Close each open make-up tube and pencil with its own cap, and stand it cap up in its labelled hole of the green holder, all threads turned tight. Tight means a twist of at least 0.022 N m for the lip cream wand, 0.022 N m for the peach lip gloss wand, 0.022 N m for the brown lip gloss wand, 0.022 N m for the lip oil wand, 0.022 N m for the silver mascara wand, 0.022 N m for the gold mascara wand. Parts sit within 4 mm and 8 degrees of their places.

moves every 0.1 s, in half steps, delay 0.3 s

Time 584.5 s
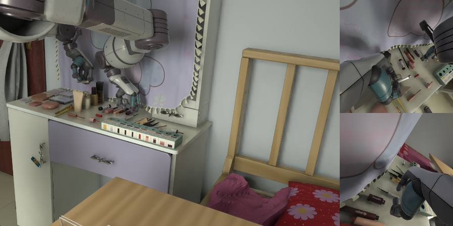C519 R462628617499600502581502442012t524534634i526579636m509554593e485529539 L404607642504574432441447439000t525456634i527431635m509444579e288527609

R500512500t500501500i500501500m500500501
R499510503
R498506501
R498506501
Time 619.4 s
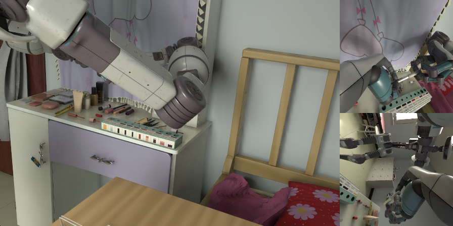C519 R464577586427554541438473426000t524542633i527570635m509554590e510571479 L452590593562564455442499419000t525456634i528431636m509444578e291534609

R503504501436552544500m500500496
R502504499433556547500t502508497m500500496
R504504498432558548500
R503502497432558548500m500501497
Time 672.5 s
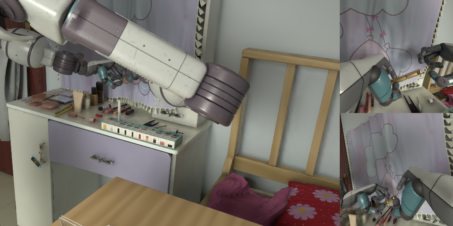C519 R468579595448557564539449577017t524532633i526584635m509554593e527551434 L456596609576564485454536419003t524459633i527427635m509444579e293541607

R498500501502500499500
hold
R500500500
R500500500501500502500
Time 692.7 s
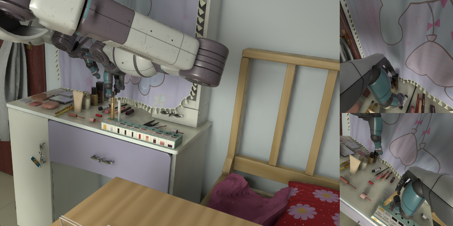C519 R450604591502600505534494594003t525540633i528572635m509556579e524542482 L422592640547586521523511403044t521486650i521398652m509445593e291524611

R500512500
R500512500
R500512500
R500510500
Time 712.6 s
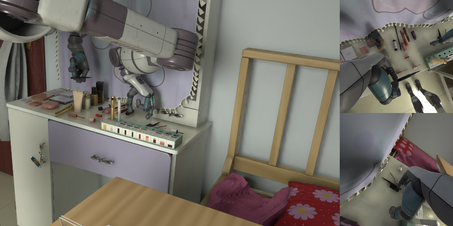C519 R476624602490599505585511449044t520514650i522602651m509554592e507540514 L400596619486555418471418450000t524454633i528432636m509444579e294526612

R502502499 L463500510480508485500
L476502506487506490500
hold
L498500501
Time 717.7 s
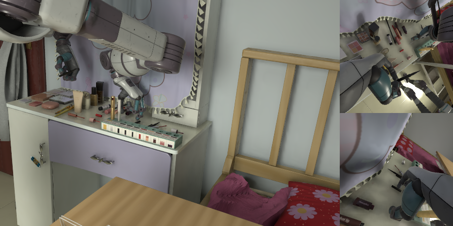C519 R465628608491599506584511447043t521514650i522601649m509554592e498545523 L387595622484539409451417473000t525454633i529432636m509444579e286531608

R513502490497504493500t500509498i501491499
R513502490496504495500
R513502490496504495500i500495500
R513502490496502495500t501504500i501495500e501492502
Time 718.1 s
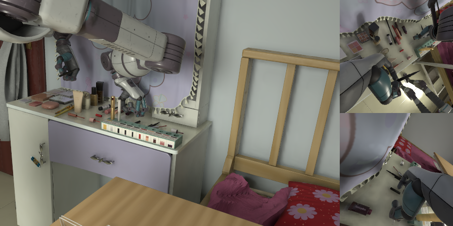C519 R467628607494600504583507445023t524528634i525587636m509554592e498545523 L387595622484539409451417473000t525454633i529432636m509444579e286531608

R513504490498502495500t500502500i500499500
R514502492498502495500t500500499i500497499m500500499
R509506491t500498500i500499500m499500501
R505506496497502497500t500502500
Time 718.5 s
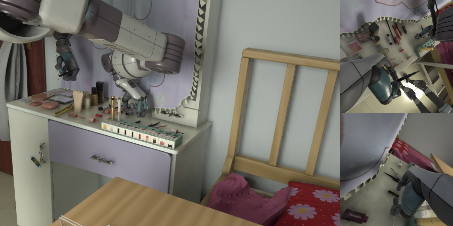C519 R470629605497600502582503443013t524534633i526581635m509554592e498545522 L387595622484539409451417473000t525454633i529432636m509444579e286531608

R502508499t500504500m500500501
R500508500
R500508500t500501499i500497499m500500499
R500508500t500499500i500499500m500501500
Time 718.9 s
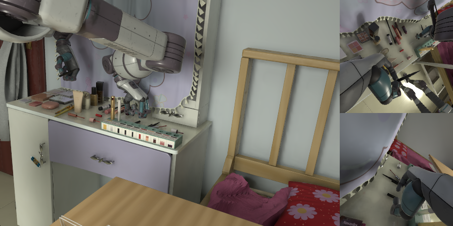C519 R472630603500600500581500442011t524535633i526578635m508554593e498544522 L387595622484539409451417473000t525454633i529432636m509444579e286531608

Rt500499500m499500500
Rt500504499i500497499m500500498
R500500500t500502500i500501500m500499500
Rm500500501
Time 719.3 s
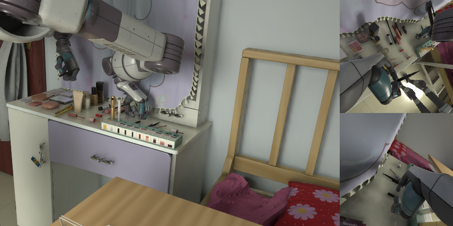C519 R472631603501600499581499442007t524538633i526577635m509554593e497545523 L387595622484539409451417473000t525454633i529432636m509444579e286531608

hold
hold
R500502500
R500504500
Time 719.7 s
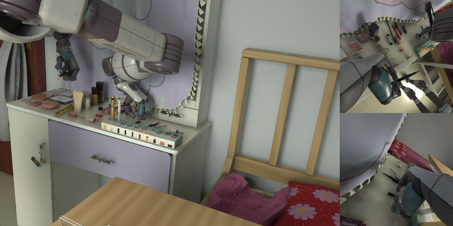C519 R472632603501600499581499442005t524539632i526577635m508554592e497546523 L387595622484539409451417473000t525454633i529432636m509444579e286531608

R500506500
R500508500
R500510500
R500510500
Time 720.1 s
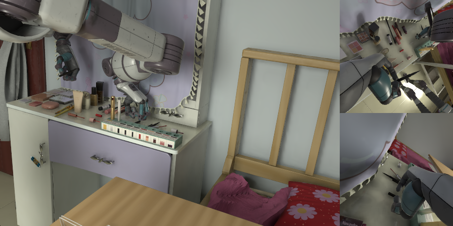C519 R472632603501600499581499442006t524539633i526577635m508554593e497546523 L387595622484539409451417473000t525454633i529432636m509444579e286531608

R500508500
R500510500
R499510498
R499510498
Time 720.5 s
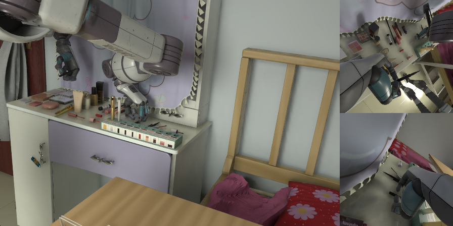C519 R472634603501600499581499442006t524539633i526577635m508554593e497547523 L387595622484539409451417473000t525454633i529432636m509444579e286531608

R500508500
R500508500
R500506500
R500506500
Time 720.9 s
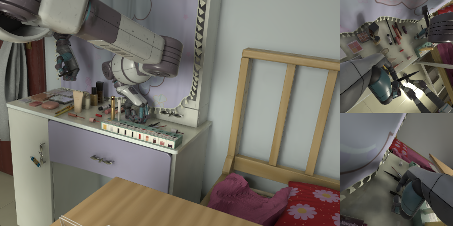C519 R472636603501600499581499442006t524539633i526577635m508554593e496548523 L387595622484539409451417473000t525454633i529432636m509444579e286531608

hold
hold
hold
R500502500t500503500i500497500
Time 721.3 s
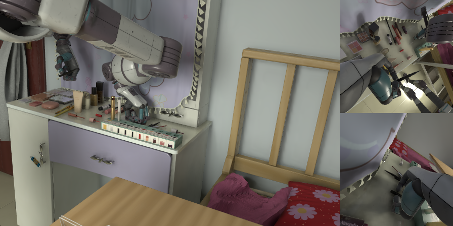C519 R472637603501600499581499442006t524539633i526577635m508554593e496548523 L387595622484539409451417473000t525454633i529432636m509444579e286531608

Rt500504500i500495500
hold
Rt500503501i500496501
Rt500503501i500496501 Lt502493498i501510493
Ri501496500
Rt500504500i501495500
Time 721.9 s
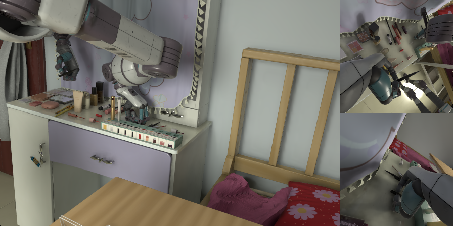C519 R472637603501600499581499442001t524543633i527573635m508554593e496549523 L387595622484539409451417473000t525454633i529432636m509444579e286531608

Rt500500499i500499499
Rt500503498i500498499m500500497
Rm500500496
Rt501504498i501497499
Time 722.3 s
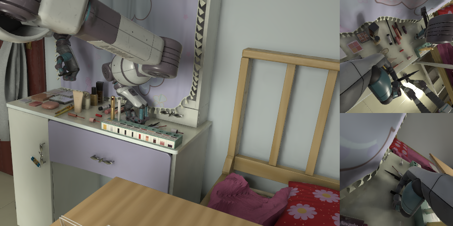C519 R472637603501600499581499442000t524545634i528570635m508554593e496549523 L387595622484539409451417473000t525454634i528432636m509444579e286531608

Rm500500496
Rt501503499
hold
hold
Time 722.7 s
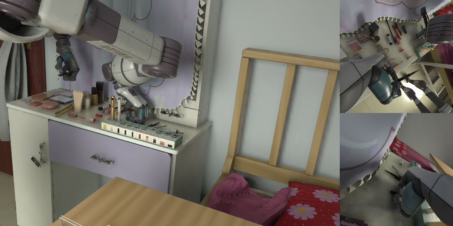C519 R472637603501600499581499442000t524545633i527569635m508554590e496549523 L387595622484539409451417473000t526454634i528432636m509444579e286531608

R500492500500498500500 L506502499502498495500
R500482500 L515504500505496491500
R501464497496492502500 L530506498511492484500
R501450493491486504500e519468498 L543506494516488477500
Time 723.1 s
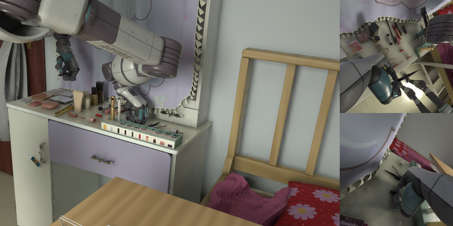C519 R472637603501600499581499442000t524546633i528569635m508555587e496549523 L387595622484539409451417473000t526454634i528432636m509444579e286531608

R501444488486478508500e525446502 L553506492522486471500
R501446487484472509500e526428508 L558506492524486470500
R501450487482468513500e525414511 L560508493526486469500
R501452487480466513500e521406513 L560510493527486468500
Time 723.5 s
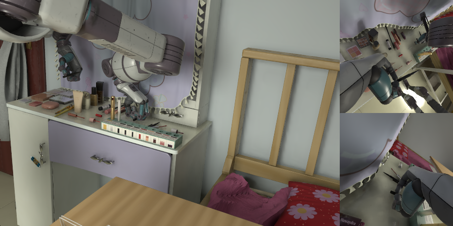C519 R473631602500600497584499446000t524546633i528569635m508554587e498545522 L393596622493546411444424466000t526454634i528432636m509444579e283532606

R501454487480468515500e518400512 L560512491527486468500
R500454485483468516500e515404509 L561508490529486467500e479508487
R502452484484468518500e518424496 L561510488530488469500
R502452484482468519500e520448487 L561508490531488471500
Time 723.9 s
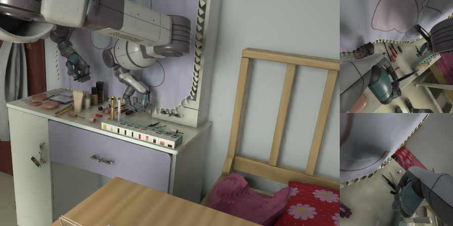C519 R472621599494599484594500465000t524546633i528569635m508554587e503529524 L406599621511560421434444449000t526454634i528432636m509444579e279534604

R502456484482468519500e521466482 L561510490531488471500
R502456486485470520500e522470480 L561510490534488472500
R503454488486470522500 L561508490534488472500
R501454487486470524500 L562510488534490474500
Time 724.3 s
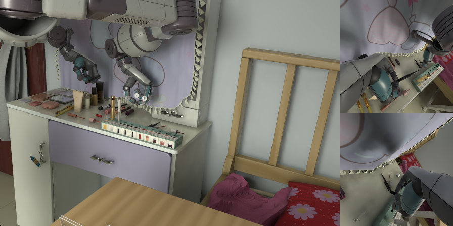C519 R472611595488595471599508487000t524546633i528569635m508554587e507513524 L418601620530571436430470435000t526454634i528432636m509444579e276536602

R500456485486470524500 L562510488535490476500
R501454487486472524500 L562508488538490477500
R500460489486474524500 L562510488538490477500
R496466495489476525500 L562512488536490477500
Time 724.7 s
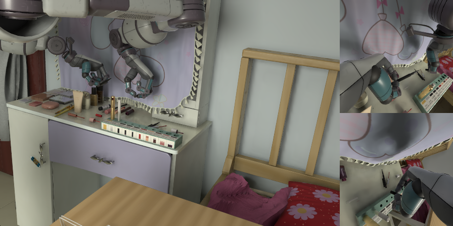C519 R472603592483590459598520504000t524546633i528569635m508554587e511508520 L430603619545576453432495427000t526454634i528432636m509444579e277542601

R491476504491480519500 L559510489535490480500
R490486511493486514500 L553510492534490483500
R490496511e491496510 L540508496527492486500
R493502510e493496510 L525506498518494492500
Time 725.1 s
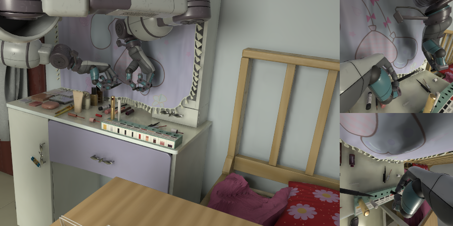C519 R472594589477581446590539521000t524546633i528569635m508554587e514505516 L444605618560577478438527426000t526454634i528432636m509444579e282560594

R496502506501500502500
hold
R500498500500500500500
L502502499
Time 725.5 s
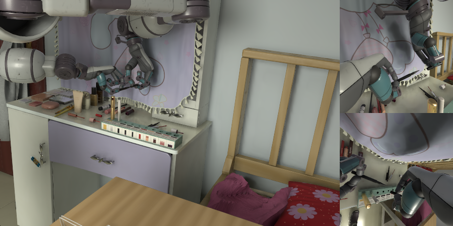C519 R470592590476578443585545526000t524546633i528569635m508554587e513504517 L453606617567574494445545430000t526454634i528432636m509444579e288577584

Lt500492497
hold
hold
R503502503
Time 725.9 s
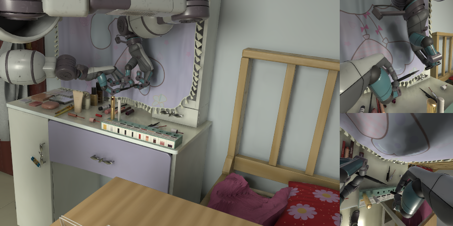C519 R470592591476578442585546526000t524546633i528569635m508554587e513504517 L453606617567574496445546430000t526454634i528432636m509444579e289579583

R505502507500498500500
R508506514498496501500
R508506518498496501500
R505508517
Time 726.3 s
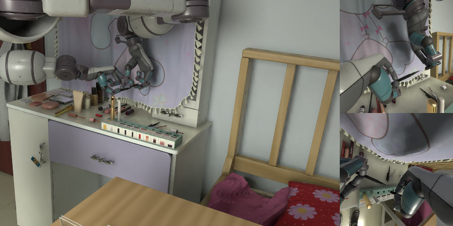C519 R470592591476578442585546526000t524546633i528569635m508554587e513504517 L453606617568574496445546430000t525454634i528432636m509444579e289579583

R501506513500498500500
R501504506
hold
hold
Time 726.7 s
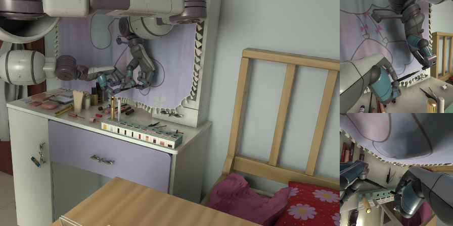C519 R471593593477577441584546527000t524546633i528569635m508554587e511505519 L453606617567574496445546430000t525454634i528432636m509444579e289579583

hold
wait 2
R497502499503502501500
hold
R499502498
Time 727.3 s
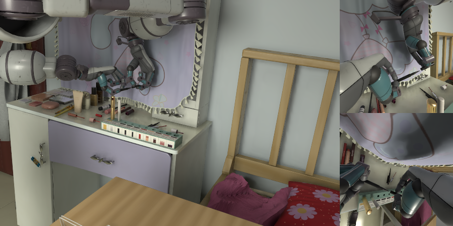C519 R471594595477577441584546528000t524546633i528569635m508554587e511506520 L453606617567574496445546430000t525454634i528432636m509444579e289579583

R500502500
R500502500
hold
hold
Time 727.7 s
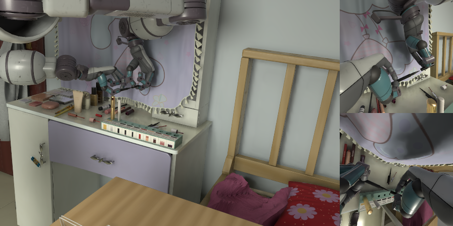C519 R471594594476578442584546527000t524546633i528569635m508554587e511506519 L453606617567574496445546430000t525454634i528432636m509444579e289579583

hold
R498500501500502500500
R496502502
R493504505
R492504508502500499500
R493504510
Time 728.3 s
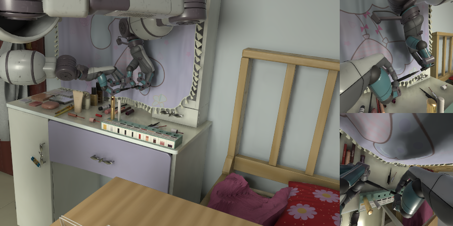C519 R471594594476578442584546527000t524546633i528569635m508554587e511506519 L453606617567574496445546430000t525454634i528432636m509444579e289579583

R493504510
R493506510
R493504510
R493504510
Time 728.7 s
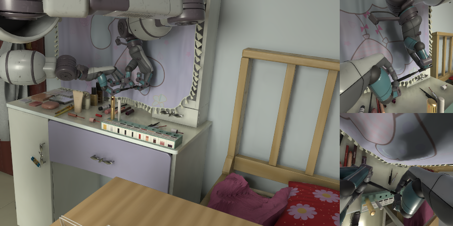C519 R469595596476578443585546527000t524546633i528569635m508554587e510507521 L453606617567574496445546430000t525454634i528432636m509444579e289579583

R493504510
R492506508
R492504508
R493504510
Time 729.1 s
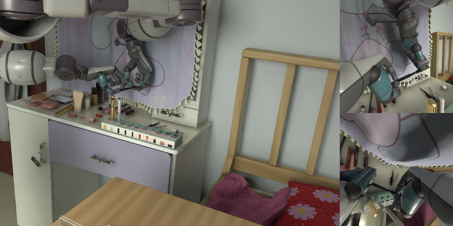C519 R468596598476578443585546527000t524546633i528569635m508554587e509508522 L453606617567574496445546430000t525454634i528432636m509444579e289579583

R493504510
R493506510e490498511
R492504508
R494502507
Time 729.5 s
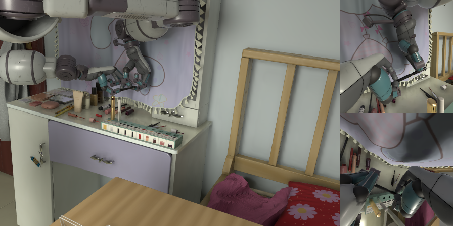C519 R467597599476578443585546527000t524546633i528569635m508554587e507508524 L453606617567574496445546430000t525454634i528432636m509444579e289579583

R495502504
R499502503
hold
hold
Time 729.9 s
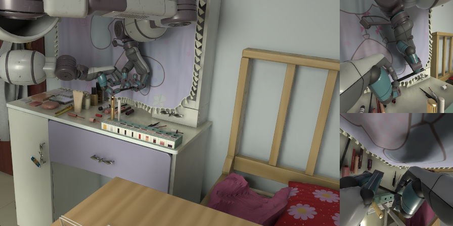C519 R465598601476578443585546527000t524546633i528569635m508554587e505508526 L453606617567574496445546430000t525454634i528432636m509444579e289579583

hold
Rt501501500i500498499
R500500500499502498500t501500500i500499500
R500500500499500498500t500499500i500501500
R498500501500498500500
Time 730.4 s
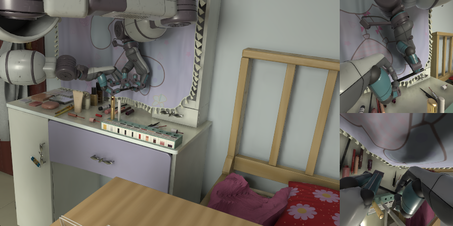C519 R465598601476578443585546527000t524546633i528569635m508554587e505509526 L453606617567574496445546430000t525454634i528432636m509444579e289579583

Rt500499500i500502500
Rt500498500i500502500
Rt500495500i500505500
Rt500491500i499509500m500500503
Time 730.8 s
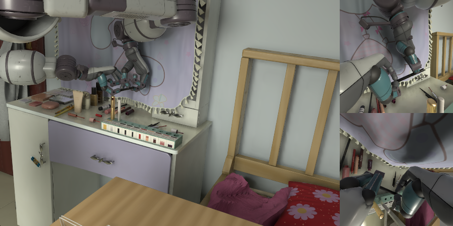C519 R465598601476579443585545527000t524545633i528570635m508554587e505508526 L453606617568574496445546430000t525454634i528432636m509444579e289579583

R503494503t500491501i498509500m500500504
R505488507t500494500m500500505
R509480511503502503500i499503500
R511478510510502507500 L500502500t500492496i501509494
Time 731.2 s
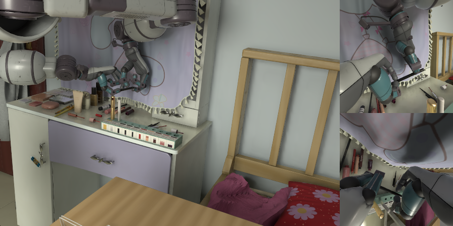C519 R465598601476579443585546527007t524538633i527577635m508554589e505508526 L453606617568574496445546430000t525454634i528432636m509444579e289579583

R518478501524504514500 L502502499497500499500
R521480488537506519500 L504502498495498498500
R528482479551510526500e591504374 L508502494492498497500
R528482474561510530500 L513502490487498495500
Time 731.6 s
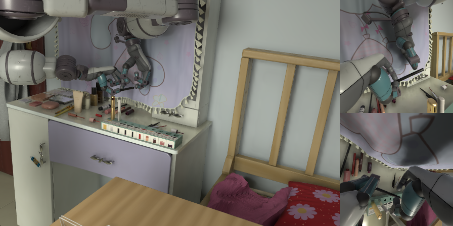C519 R467594604474580446584547529013t524535633i526582636m508554592e506507525 L453606617568574496445546430000t525454634i527432636m509444579e289579583

R528482474568510529500 L517502488484498494500
R525486473569510526500 L517502488482496495500
R522490475570512524500 L517502488482496493500
R520494476571512521500e541548340 L517502488482496493500
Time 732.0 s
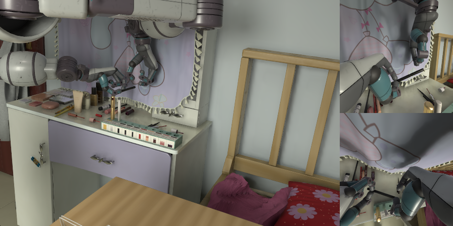C519 R471591601457588479577548542013t524534633i526582636m508554592e522508503 L455607616570571491447542426000t525454634i527432636m509444579e290580582

R517496475572512519500 L517504488482498493500
R515498476572514514500 L517502488482498495500
R512504477564514511500 L515504489483498497500
R509506481557512510500e491574406 L515502489485498496500
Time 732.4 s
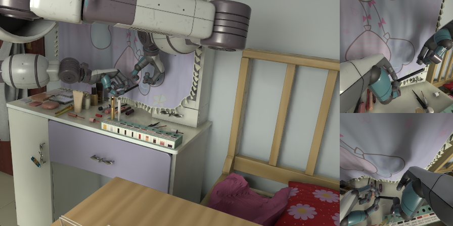C519 R475589599446582517575538555013t524534633i526582636m508554592e534517472 L458607614573567485451536421000t525454634i527432636m509444579e293583580

R505504487544508507500e488560433 L511502495489498496500
R501506488533506505500e486552454 L507502497492500497500
R499502494521504504500 L504500498495500498500
hold
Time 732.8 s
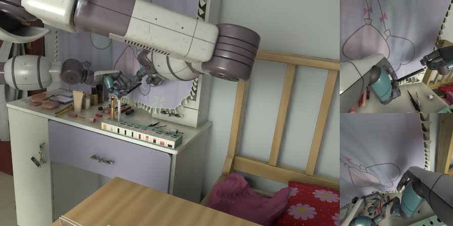C519 R478588597444560557578516561013t524534633i526582636m508554592e535530449 L462607611575562478453527416000t525454634i527432636m509444579e296585580

R498502501503502501500
hold
L500500500
hold
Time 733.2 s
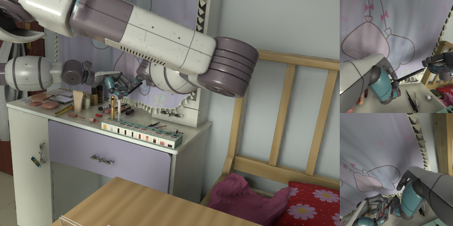C519 R478588596444552565579510560013t524534633i526582636m508554592e533537442 L463607610576560476453525415000t525454634i527432636m509444579e297586579

R497506503501500502500
R492514508
R483524516501498502500
R477530523501498502500
R473536527
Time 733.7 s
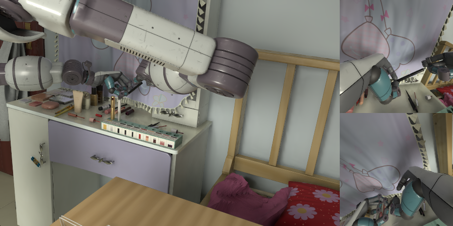C519 R478588596445552565580510560013t524534633i526582636m508554592e533538442 L463607610576560476453525415000t525454634i527432636m509444579e297586579

R471534528e487534534
R470532526e487532534
R474530525e486528532
R479524518e489524525
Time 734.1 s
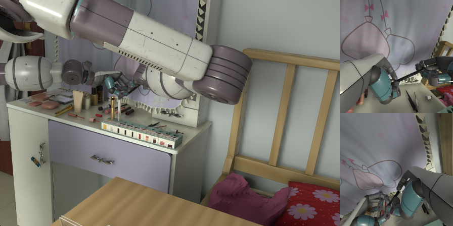C519 R474594600443551565579511561013t524534633i526582636m508554592e531543447 L463607610576560476453525415000t525454634i527432636m509444579e297586579

R488514512e491514515
R493508505e496508506
Re497502503
R500502500
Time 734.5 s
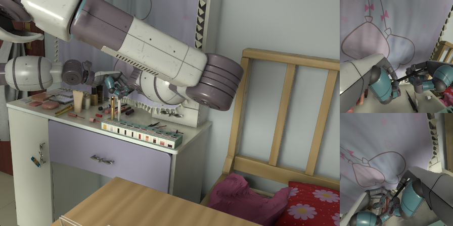C519 R468600605443551565579510561013t524534633i526582636m508554592e528549453 L463607610576560476453525415000t525454634i527432636m509444579e297586579

hold
Ri500499500
Rt500504500i500496500
Rt500505500i500495500
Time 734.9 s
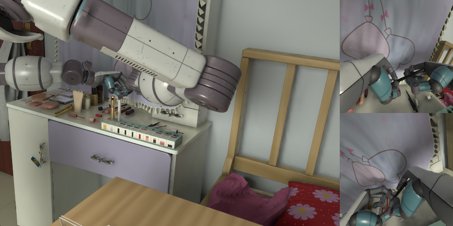C519 R468601606443551565579511561013t524534633i526582636m508554592e528550454 L463607610576560476453525415000t525454634i527432636m509444579e297586579

Ri501495500
Ri501495500
Ri501495500
Rt500501500i500495500
